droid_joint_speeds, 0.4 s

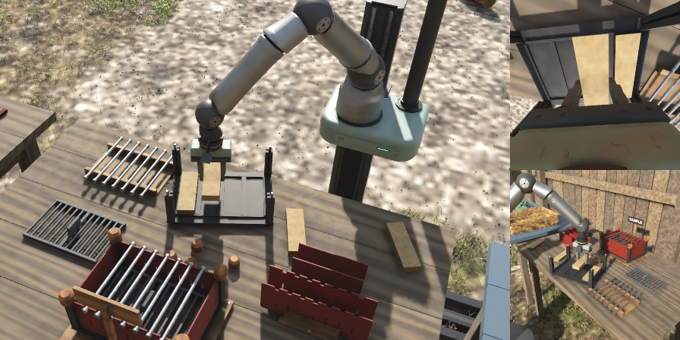R joints 26 40 -12 95 12 46 -66, 495 -316 104, 1 1 -100, 37 -93 -1, 50. Torso joints 582. Base. Camera 1513 185 1189, -69 -25 -68, -37 93 3

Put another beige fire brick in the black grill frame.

[0.05, 0.18, 0.04, -0.02, 0.01, -0.16, -0.05, 0.64, 0.000, 0.000, 0.000, 0.000]
